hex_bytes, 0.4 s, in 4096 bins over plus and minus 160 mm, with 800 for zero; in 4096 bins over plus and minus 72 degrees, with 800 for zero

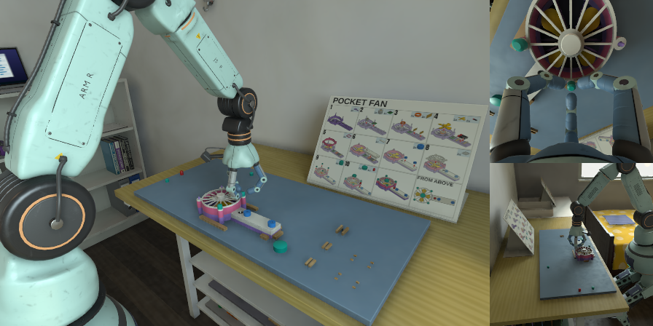R -31 378 727, -2 100 0, 47 0 88, 22, tips 0 -19 133, 17 9 133, -16 10 133. Base. Camera 441, -2 37 93, 100 6 0

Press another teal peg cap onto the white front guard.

8F6A5C73A8017FF6FDD3C8007F380B81080580A7F280F7FF800800800
